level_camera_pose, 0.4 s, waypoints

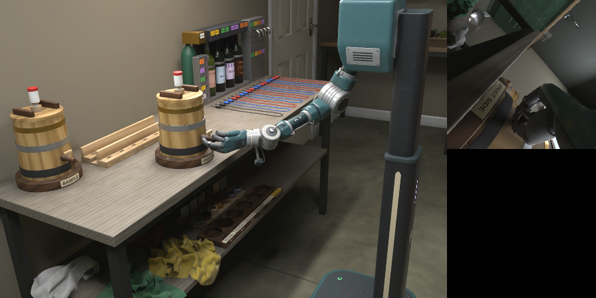R -82 590 1562, -89 -12 45, -46 7 -89, 6, tips 16 34 124, 23 47 122, 7 63 127, -10 43 56, -22 42 51. Base. Camera 676, -2 37 93, 100 4 0
R479648641411488545454507411006t500500500i500500500m500500500r500500500l500500500 B500500500

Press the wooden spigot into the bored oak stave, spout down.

R487647636411488544455506411027t499488500i503520502m500509499r500499502l500500503
